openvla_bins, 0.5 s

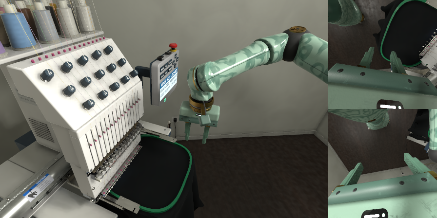R 602 -236 459, -2 83 55, -100 3 -8, 110. L 104 93 606, -1 84 55, -96 -16 22, 44. Camera 1591, 2 -83 -55

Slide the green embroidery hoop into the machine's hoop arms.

128 128 128 128 128 128 255 113 208 165 128 146 139 95
